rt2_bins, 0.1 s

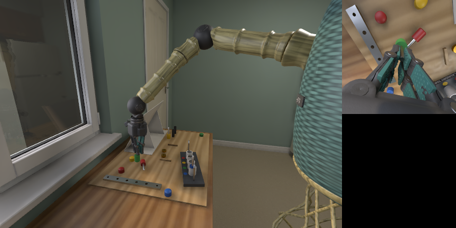R 798 -100 143, 1 0 -100, -46 -89 -1, 9. Base. Camera 332 539 563, 39 -88 -28, -91 -41 1

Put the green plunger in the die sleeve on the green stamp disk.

0 111 121 129 128 127 114 255 128 128 128
